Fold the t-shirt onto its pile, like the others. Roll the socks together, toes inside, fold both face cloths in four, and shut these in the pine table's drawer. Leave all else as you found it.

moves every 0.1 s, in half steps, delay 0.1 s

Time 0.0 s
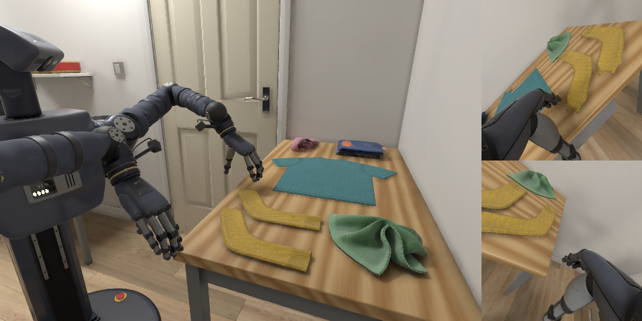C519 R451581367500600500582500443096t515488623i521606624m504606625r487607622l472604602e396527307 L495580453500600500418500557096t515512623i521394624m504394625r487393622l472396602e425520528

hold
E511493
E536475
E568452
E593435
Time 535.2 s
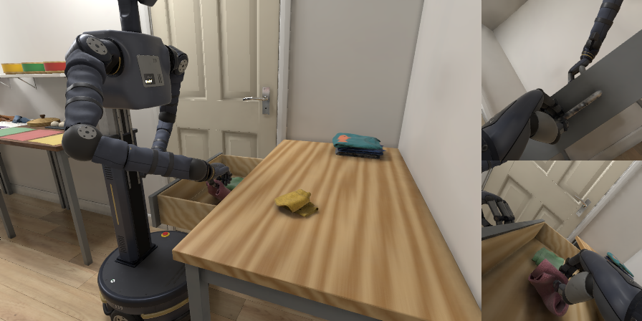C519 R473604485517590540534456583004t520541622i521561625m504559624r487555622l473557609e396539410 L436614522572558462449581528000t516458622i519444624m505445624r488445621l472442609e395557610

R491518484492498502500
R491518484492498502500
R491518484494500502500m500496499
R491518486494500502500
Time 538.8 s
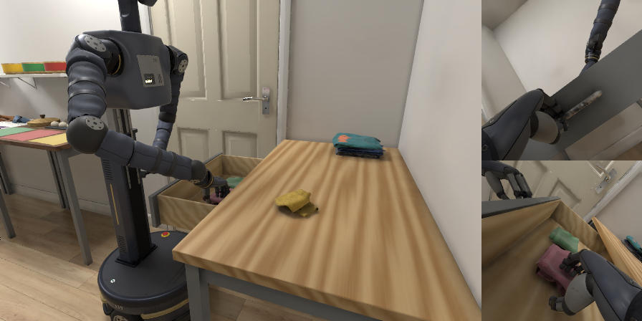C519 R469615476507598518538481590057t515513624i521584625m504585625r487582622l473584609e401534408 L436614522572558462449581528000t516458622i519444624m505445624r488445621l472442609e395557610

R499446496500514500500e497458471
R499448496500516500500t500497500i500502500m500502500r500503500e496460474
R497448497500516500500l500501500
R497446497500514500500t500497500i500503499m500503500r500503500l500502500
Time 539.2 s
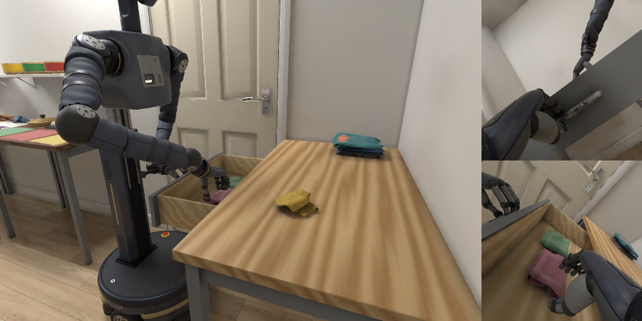C519 R469605475509598517548481586060t515509624i521585626m504584625r487585622l473587609e400526402 L436614522572558462449581528000t516458622i519444624m505445624r488445621l472442609e395557610

R497448497500514500500i500502500l500502500
R499452496500514500500
R499470498
hold
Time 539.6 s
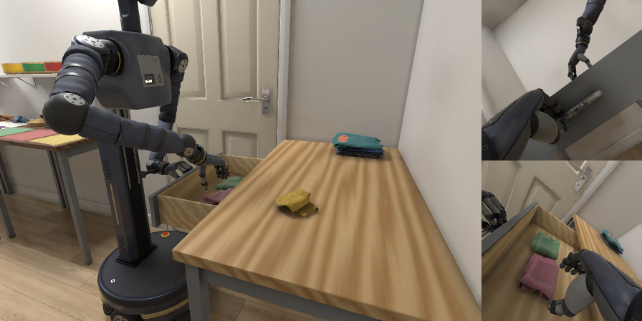C519 R469594474511598516557481580066t515507624i521587625m504587625r487588622l473590609e397519398 L436614522572558462449581528000t516458622i519444624m505445624r488445621l472442609e395557610

hold
hold
R496498501
R498494501500504500500t500498500i500501500m500502500r500501500l500502499
R500478494500514500500
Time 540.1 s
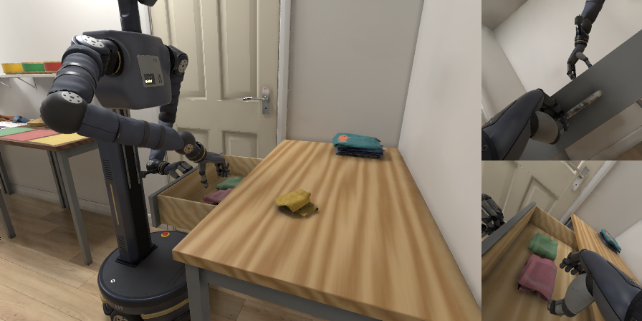C519 R469593474511598516557481580066t515507624i521587625m504587625r487588622l473589609e397519398 L436614522572558462449581528000t516458622i519444624m505445624r488445621l472442609e395557610

R502460487500526500500t500497500i500503500m500503500r500503500l500503499
R504452484500532500500l500501500
R506450486498532501500t500497500i500503500m500503500r501503500l500502500
R508450485498532501500i500502500
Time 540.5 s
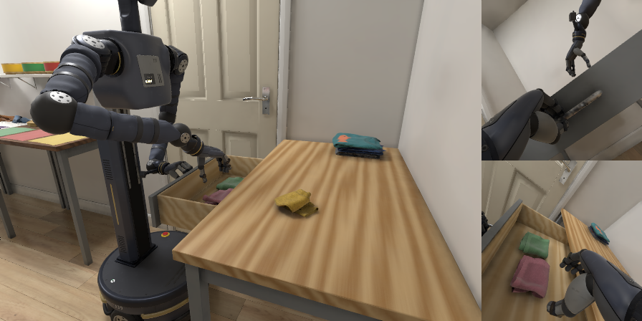C519 R470585471513598514570481569071t515504624i521590625m504590625r487590622l473593608e392519396 L436614522572558462449581528000t516458622i519444624m505445624r488445621l472442609e395557610

R508450485500532500500t500497500i500503500m500503500r500503500l500503499
R507450483500532500500
R509454482500532500500t500497500i500503500m500502500r500503500l499504498
R518468478500532500500
